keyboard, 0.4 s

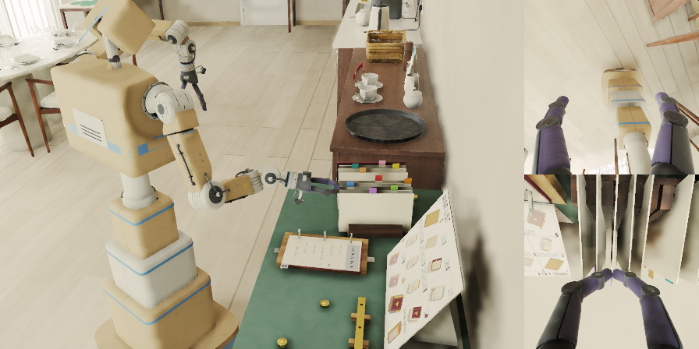R 212 855 1421, 97 21 -10, 10 2 99, 0, tips 0 -7 145, 0 8 146. L -332 703 1915, 0 100 0, 74 0 -68, 126, tips 0 75 146, 0 -74 147. Base. Camera 1007, -3 48 88, 100 6 0

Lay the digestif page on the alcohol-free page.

R> r18 thumb 0 12 -8 index 0 -16 -13
